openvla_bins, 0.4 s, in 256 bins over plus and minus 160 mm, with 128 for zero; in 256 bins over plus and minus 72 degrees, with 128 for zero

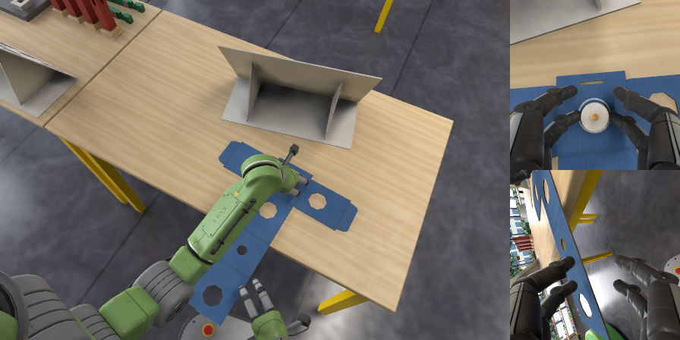R -5 310 796, -35 -38 86, 25 85 47, 50, tips 18 -33 147, 18 33 146, -18 33 146, -18 -33 146. L 96 19 922, 33 2 94, 78 56 -28, 45, tips 18 31 146, 18 -31 147, -18 -25 145, -18 26 145. Base. Camera 851, 1 -46 -89

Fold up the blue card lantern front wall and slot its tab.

125 127 128 128 129 129 101 128 128 128 128 128 128 128 128 128 128 128 128 125 114 95 128 129 129 92 128 128 128 128 128 128 128 124 129 128 131 129 128 128 128
